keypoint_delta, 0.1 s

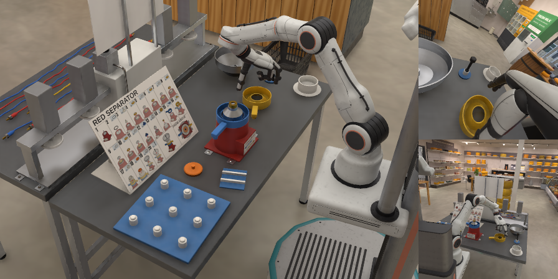R 203 1228 1811, 2 100 1, 94 -2 35, 136, tips 21 -15 175, 34 149 177, 9 149 178, -14 57 94, -30 55 85. Base. Camera 2086, 0 65 76, 100 0 0

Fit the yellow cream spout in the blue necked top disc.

R499510498t500500500i500500500m500500500r500500500l500500500 B500500500
